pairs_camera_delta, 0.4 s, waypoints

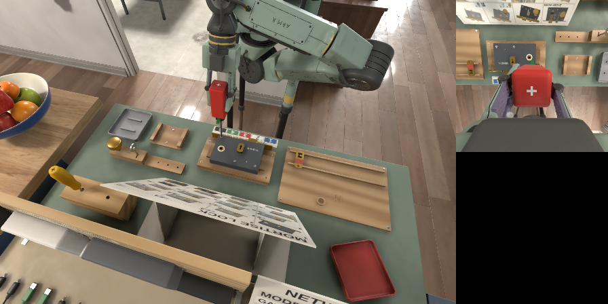R -23 -142 650, -6 76 65, -96 -22 17, 41. Base. Camera 687, -2 -54 -84

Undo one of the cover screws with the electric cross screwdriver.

position x=+0 y=+5 z=+6 rotation rx=+0.3 ry=+0.1 rz=+0.0 grip=-12 | base forward=+0 left=+0 turn_left=+0.0
